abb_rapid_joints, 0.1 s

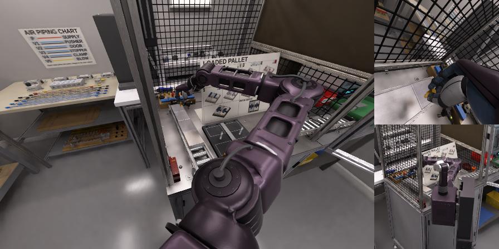R joints 67 112 -66 108 89 -44 12, 373 -507 116, 14 -3 -99, 97 -17 14, 5, tips 12 30 105, 20 46 106, 6 47 105, -8 36 48, -19 35 43. Torso joints 623. Base. Head -60 43. Camera 91 -76 450, 36 -63 -68, -87 -50 0
MoveAbsJ [66.5,111.7,-66.4,108.4,89.3,-44.4,12.2], vmax, fine, tool0;
g_MoveTo 4.6;
Set_thumb [12.2,29.6,104.7];
Set_index [20.3,46.5,105.6];
Set_middle [5.6,47.1,104.6];
Set_ring [-8.5,36.4,47.7];
Set_little [-18.7,34.6,42.7];
Set_torso [623.1];
Set_base [0.0,0.0,0.0];
Set_head [-60.2,43.0];

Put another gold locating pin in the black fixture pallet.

MoveAbsJ [70.0,117.9,-70.2,113.1,101.3,-43.2,-3.3], vmax, fine, tool0;
g_MoveTo 0.0;
Set_thumb [13.9,38.5,102.2];
Set_index [18.8,40.4,103.4];
Set_middle [5.3,44.7,103.2];
Set_ring [-8.6,35.8,48.3];
Set_little [-18.5,34.6,42.6];
Set_base [0.0,0.1,0.0];
